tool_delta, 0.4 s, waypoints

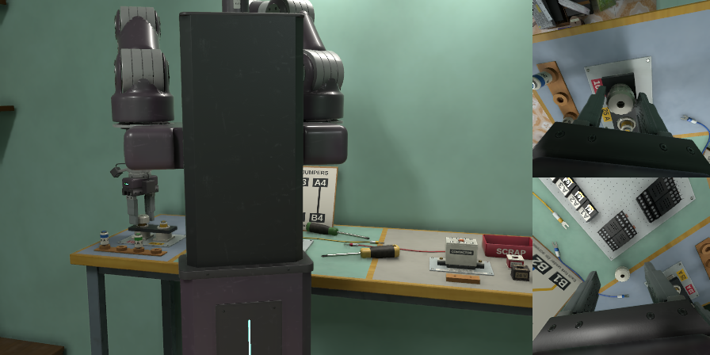R -114 278 1534, 0 100 0, -69 0 -73, 72. L -364 354 1550, 0 100 0, 59 0 80, 50. Base. Camera 416, 0 15 99, 100 1 0

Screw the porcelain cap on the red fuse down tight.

R501500500 L499500498500500398500 B500500500
